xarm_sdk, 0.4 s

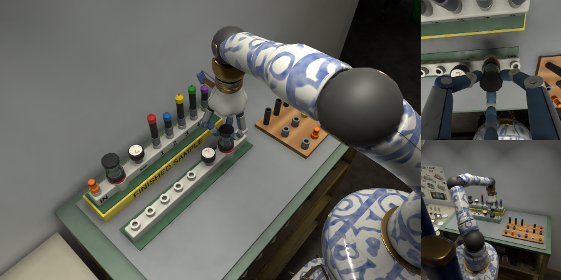R 528 115 115, 1 0 -100, -48 -88 0, 32, tips 0 -24 146, 22 12 146, -20 12 145. Base. Camera 123 524 770, 48 -42 -77, -66 -75 -1
arm.set_servo_cartesian([528.3, 115.3, 114.5, -179.8, -0.2, -28.6])
arm.set_gripper_position(193)
arm.move_thumb(0.0, -24.3, 145.7)
arm.move_index(22.0, 12.1, 146.0)
arm.move_middle(-19.5, 12.3, 145.4)
base.move(0.0, 0.0, 0.0)

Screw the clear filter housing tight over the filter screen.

arm.set_servo_cartesian([529.6, 116.2, 116.4, -179.8, -0.3, -28.5])
arm.set_gripper_position(206)
arm.move_thumb(0.0, -25.4, 145.7)
arm.move_index(23.1, 12.1, 146.1)
arm.move_middle(-20.9, 13.5, 145.6)
